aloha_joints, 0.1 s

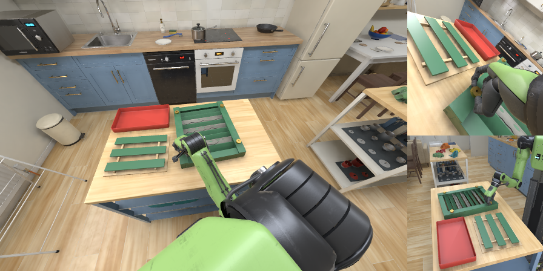R joints 2 1 123 -89 2, 464 -161 53, 0 0 -100, 100 -2 0, 6, tips 7 32 107, 28 61 109, 6 45 72, -10 41 64. Torso joints 752. Base. Head -35 52. Camera 111 -43 650, 51 -35 -79, -57 -82 0
[0.037, 0.020, 2.155, -1.546, 0.030, 0.06, 0.007, 0.032, 0.107, 0.028, 0.061, 0.109, 0.006, 0.045, 0.072, -0.010, 0.041, 0.064, 0.752, 0.000, 0.000, 0.000, -0.609, 0.906]

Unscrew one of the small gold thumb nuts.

[0.037, 0.019, 2.153, -1.545, 0.029, 0.08, 0.002, 0.030, 0.106, 0.031, 0.063, 0.108, 0.006, 0.045, 0.071, -0.010, 0.041, 0.064, 0.752, 0.000, 0.000, 0.000, -0.608, 0.906]
